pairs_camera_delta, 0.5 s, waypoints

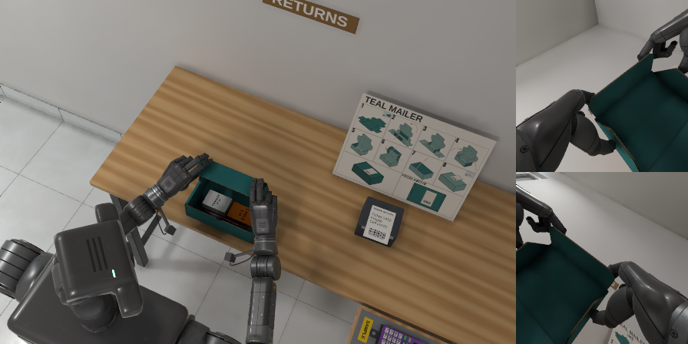R 7 56 1461, 9 -68 73, -15 -73 -66, 54, tips 12 13 124, 24 85 125, 7 81 125, -10 41 63, -21 39 57. L -164 -16 1497, 64 -44 63, -40 51 76, 63, tips 15 -8 125, 24 -86 126, 6 -85 125, -10 -40 66, -22 -39 60. Base. Camera 2257, 5 -53 -85

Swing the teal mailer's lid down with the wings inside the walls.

R: position x=-14 y=+42 z=+6 rotation rx=+8.3 ry=-0.2 rz=-1.0 grip=-2 thumb thumb_x=+3 thumb_y=-2 thumb_z=+0 index index_x=+0 index_y=-4 index_z=+0 middle middle_x=+0 middle_y=+0 middle_z=+0 ring ring_x=+0 ring_y=+0 ring_z=+2 little little_x=+0 little_y=+0 little_z=+1 | L: position x=-18 y=+39 z=+4 rotation rx=+5.5 ry=+6.7 rz=-1.7 grip=-1 thumb thumb_x=+4 thumb_y=+0 thumb_z=+0 index index_x=+0 index_y=+2 index_z=-1 middle middle_x=+0 middle_y=+0 middle_z=+0 ring ring_x=+0 ring_y=+0 ring_z=+0 little little_x=+0 little_y=+0 little_z=+0 | base forward=-1 left=+0 turn_left=+0.0
